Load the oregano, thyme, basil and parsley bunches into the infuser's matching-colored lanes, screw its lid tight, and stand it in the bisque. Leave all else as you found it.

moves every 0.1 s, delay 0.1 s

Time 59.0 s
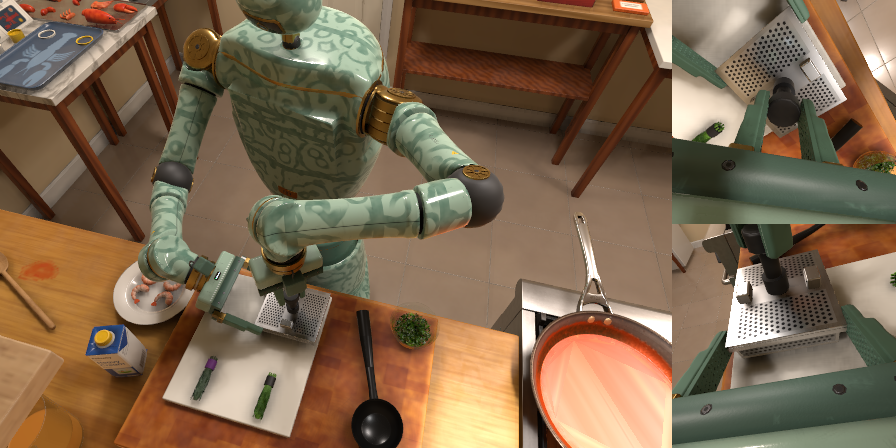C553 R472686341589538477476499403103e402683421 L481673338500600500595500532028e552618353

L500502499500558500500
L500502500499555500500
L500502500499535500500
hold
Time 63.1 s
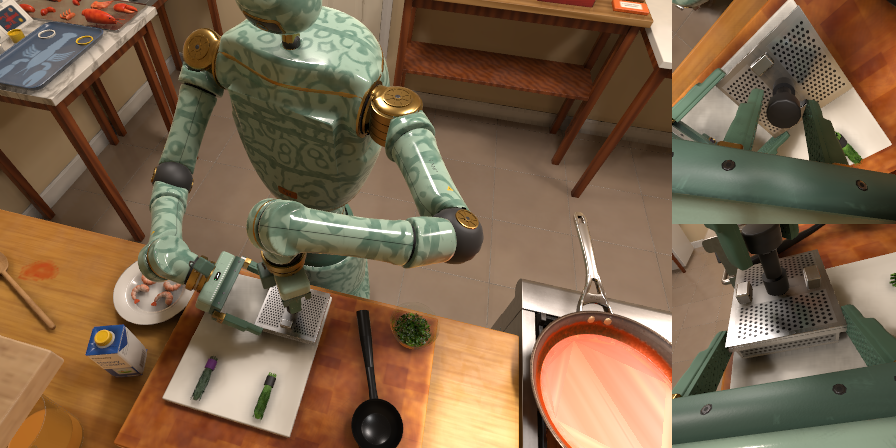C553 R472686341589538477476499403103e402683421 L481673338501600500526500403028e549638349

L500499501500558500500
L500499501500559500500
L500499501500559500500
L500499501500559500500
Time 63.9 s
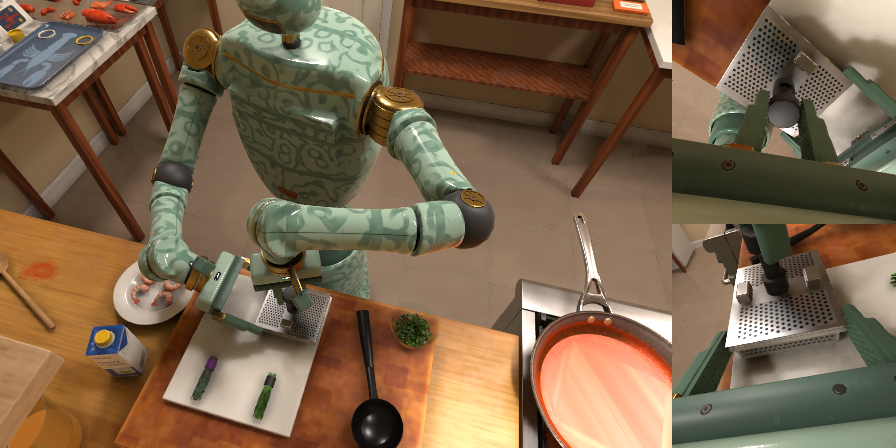C553 R472686341589538477476499403103e402683421 L481673338501600500400501494028e551628350

L500499501500559500500
L501499501500558500500
L501499501500558500500
L500500501500559500500
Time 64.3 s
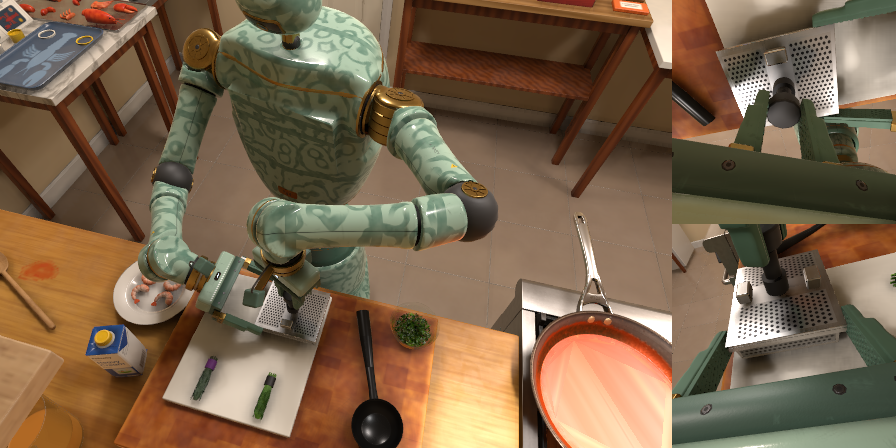C553 R472686341590538477476499403103e402683421 L481673338501600500432501574028e552624351

L500500501500559500500
L500499500500558500500
L500500500500558500500
L500500500500559500500
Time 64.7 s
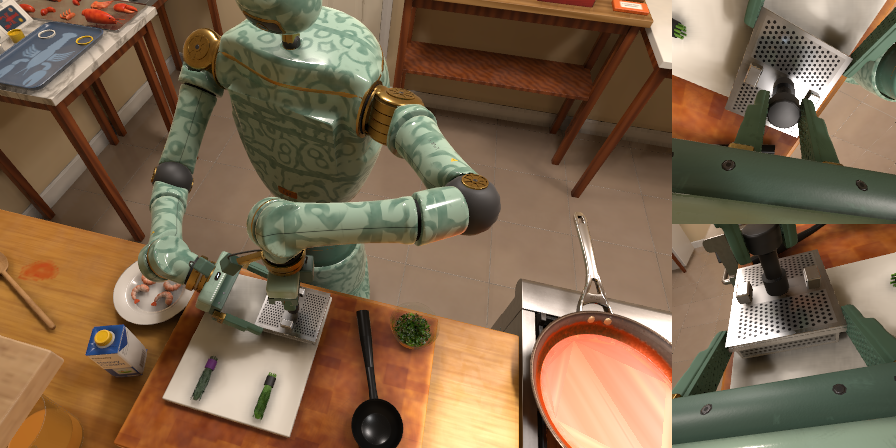C553 R472686341589538477476499403103e402683421 L481673338501600500514500599028e552621352

L500500500500559500500
L500500500500559500500
L500500500500558500500
L500500500500558500500
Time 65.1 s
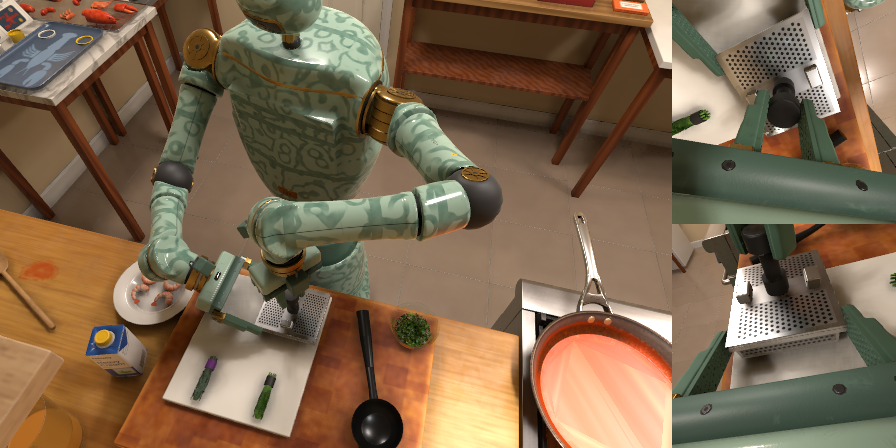C553 R472686341589538477476499403103e402683421 L481674338501600500586499551028e552618352

L500500500500559500500
L500500500500559500500
L500500500500554500500
L500500500500534500500
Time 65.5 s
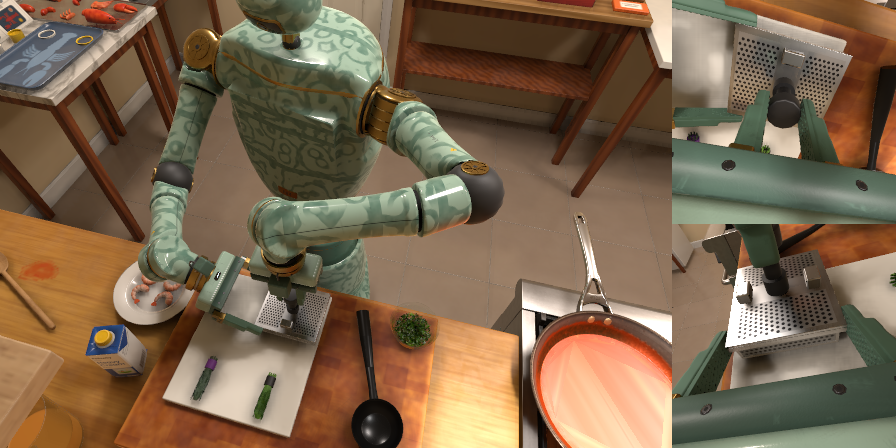C553 R472686341589538477476499403103e402683421 L481674338501600500594499466028e552616353

hold
L500500500500502500500
hold
hold
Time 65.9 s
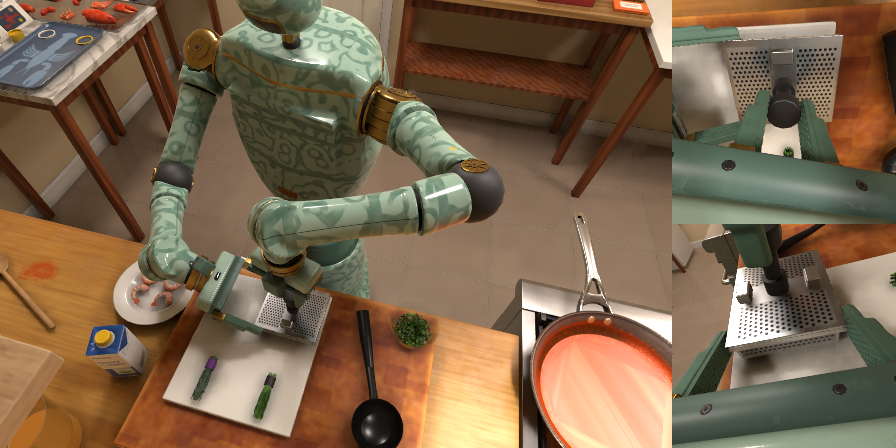C553 R472686341589538477476499403103e402683421 L481674338501600500585499448028e551615353

L500500500500475500513
L500500500500450500500
L500500500500442500500
L500499501500442500500
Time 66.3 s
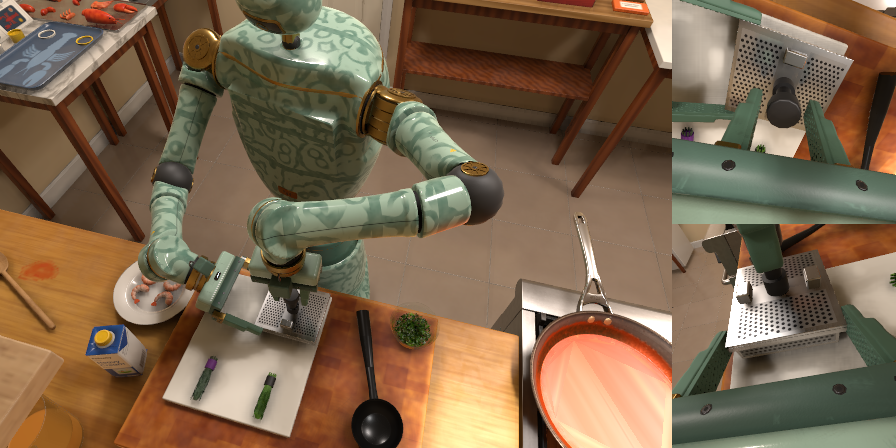C553 R472686341589538477476499403103e402683421 L481674338501600500600499493041e552616353

L500499501500441500500
L500500500500442500500
L500499500500442500500
L500500501500442500500
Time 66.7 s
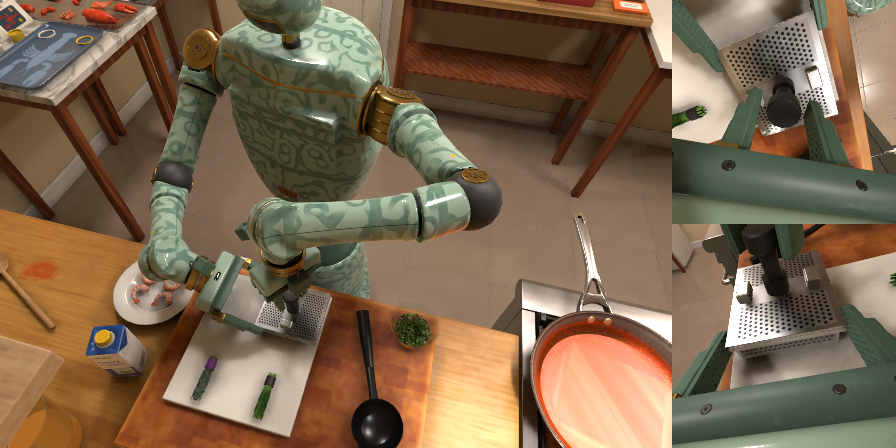C553 R472686341589538477476499403103e402683421 L481674338501600500569499572041e552619352

L500500501500441500500
L500500500500441500500
L500499500500441500500
L500499501500442500500
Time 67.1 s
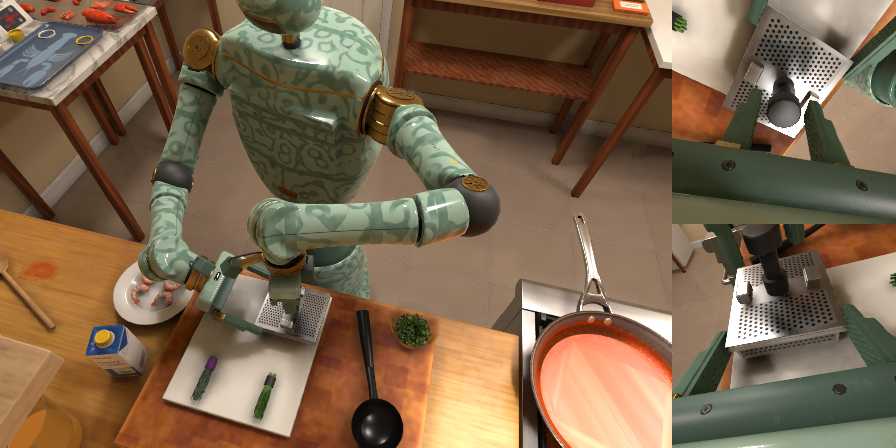C553 R472686341589538477476499403103e402683421 L481674338501600500487500599041e552622352

L500500501500442500500
L501500500500442500500
L501500500500441499500
L500500500500442499500
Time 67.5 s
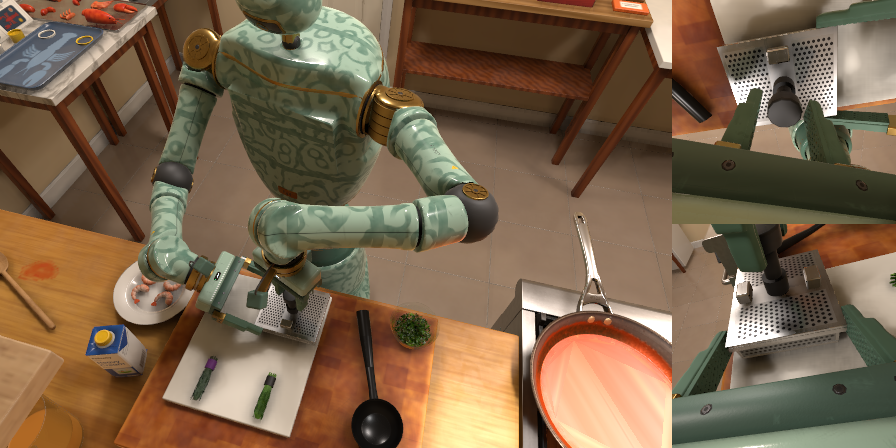C553 R472686341589538477476499403103e402683421 L481673338500600500415500553041e552625351

L500500501500442500500
L500500501500442500500
L500500500500441500500
L500499500500441500500
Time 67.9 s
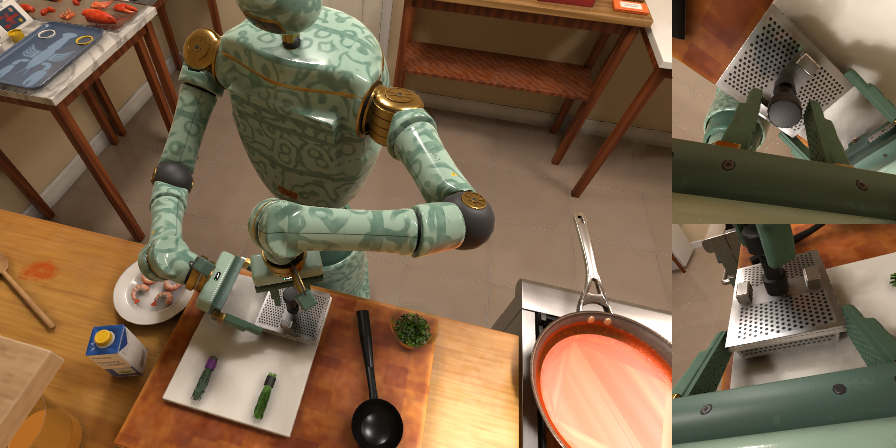C553 R472686341589538477476499403103e402683421 L481674338500600500405500468041e552629350

L500499501500442499500
L500500501500442499500
L500500501500441500500
L500500501500442500500
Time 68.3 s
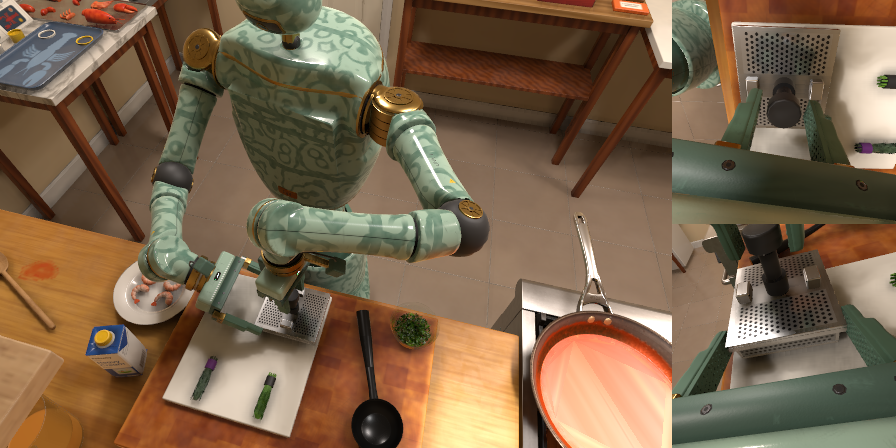C553 R472686341589538477476499403103e402683421 L481674338501600500465500406041e551633350

L500500500500442500500
L500500500500446500500
L500500501500466500500
L500499501500488500500
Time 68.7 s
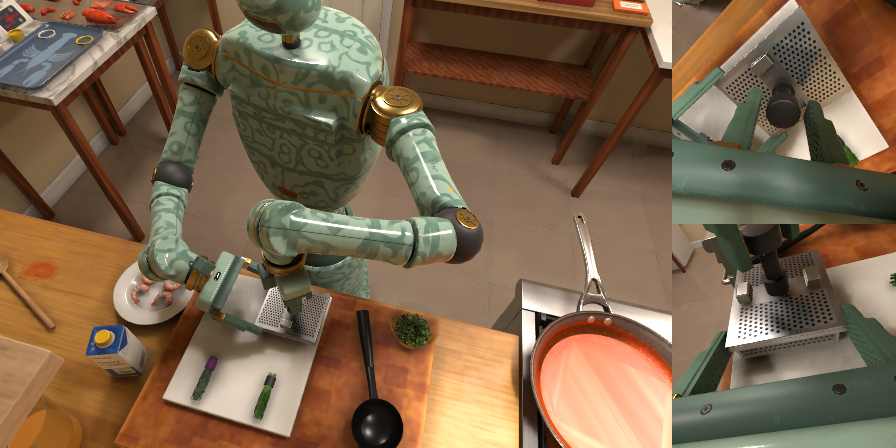C553 R472686341589538477476499403103e402683421 L481674338501600500544499410041e550638349

hold
hold
L500500500500525500460
L500500500500550500500
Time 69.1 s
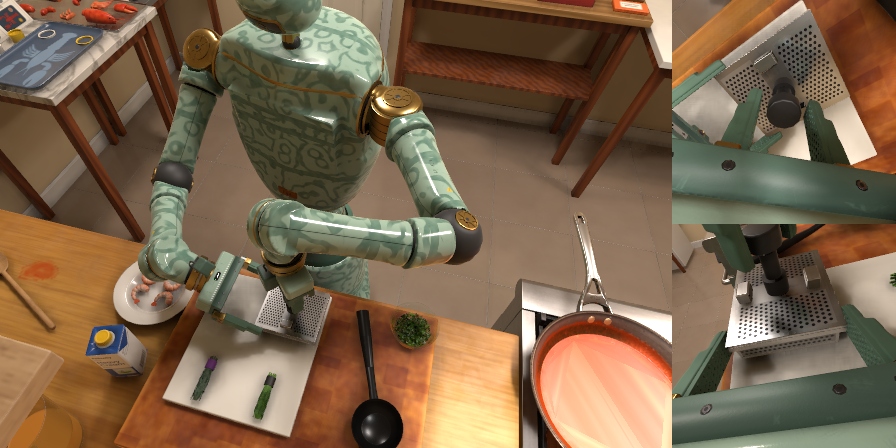C553 R472686341589538477476499403103e402683421 L481674338501600500544499410041e549638349

L501499500500558500500
L500499501500558500500
L500499501500559500500
L500499501500559500500
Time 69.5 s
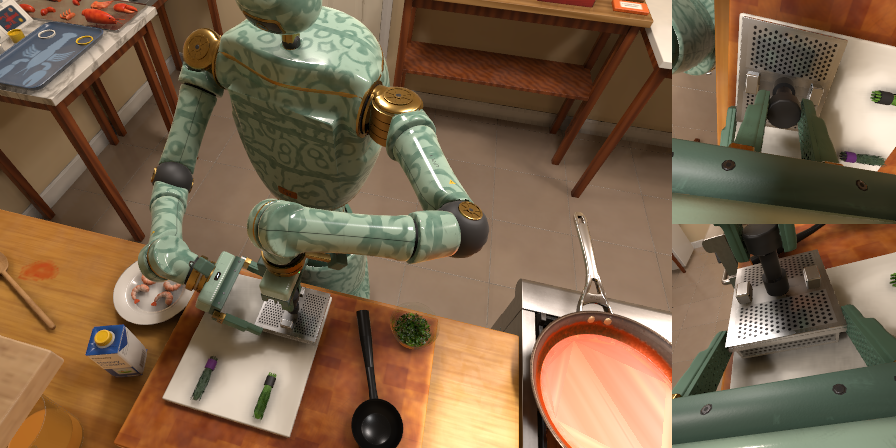C553 R472686341589538477476499403103e402683421 L481674338501600500460500408028e551634350

L500499501500559500500
L500499501500558500500
L500499501500558500500
L500499501500559500500
